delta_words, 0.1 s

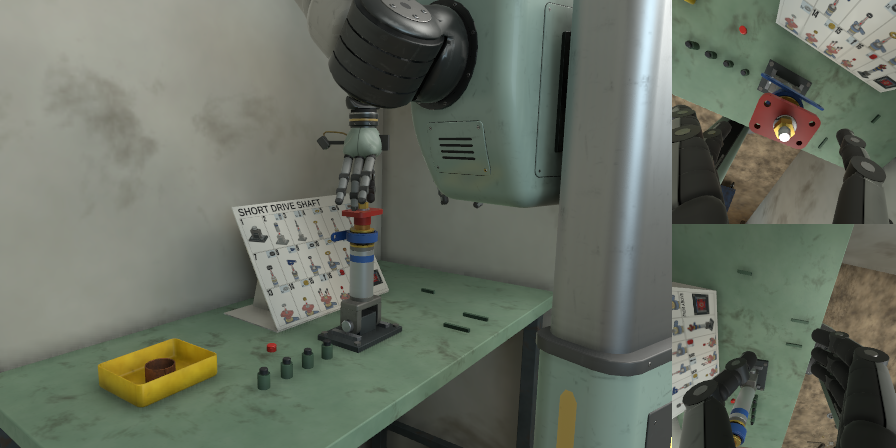R 302 144 1264, 0 100 0, 90 0 -43, 63, tips 0 -41 144, 23 40 146, 0 40 146, -23 39 147. L 56 125 1095, 0 100 0, 29 0 96, 124, tips 0 72 145, 23 -99 133, 0 -70 147, -23 -102 129. Base. Camera 423, 0 16 99, 100 0 0

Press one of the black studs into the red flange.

R right 0 open 1t500500500i500500500m500500500r500500500 L up 15 away 1 close 17t500490500i500496497m500510500r500500500 B500500500
